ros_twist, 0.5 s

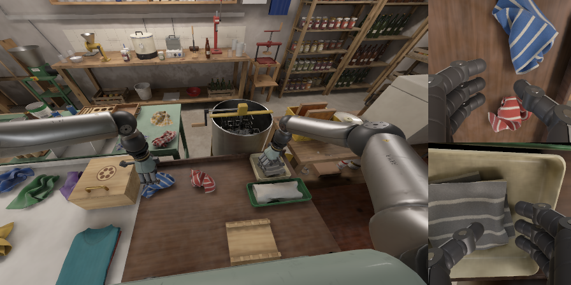R 588 -378 67, -2 6 -100, -13 99 6, 35, tips 0 -27 145, 23 26 146, 0 25 147, -23 25 147. L 507 232 186, -1 0 -100, 100 -1 -1, 32, tips 0 26 145, 23 -24 147, 0 -24 146, -23 -24 147. Base. Camera 136 -9 776, 68 -7 -73, -11 -99 0

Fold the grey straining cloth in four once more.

right_twist: {linear: {x: 0.005, y: 0.000, z: -0.022}, angular: {x: -0.15, y: -0.04, z: 0.07}}
right_gripper: {position: 0.035}
right_thumb: {thumb_x: 0.000, thumb_y: 0.000, thumb_z: 0.000}
right_index: {index_x: 0.000, index_y: 0.000, index_z: 0.000}
right_middle: {middle_x: 0.000, middle_y: 0.000, middle_z: 0.000}
right_ring: {ring_x: 0.000, ring_y: 0.000, ring_z: 0.000}
left_twist: {linear: {x: 0.000, y: 0.000, z: 0.000}, angular: {x: 0.00, y: 0.00, z: 0.00}}
left_gripper: {position: 0.032}
left_thumb: {thumb_x: 0.000, thumb_y: 0.000, thumb_z: 0.000}
left_index: {index_x: 0.000, index_y: 0.000, index_z: 0.000}
left_middle: {middle_x: 0.000, middle_y: 0.000, middle_z: 0.000}
left_ring: {ring_x: 0.000, ring_y: 0.000, ring_z: 0.000}
cmd_vel: {linear: {x: 0.000, y: 0.000}, angular: {z: 0.000}}
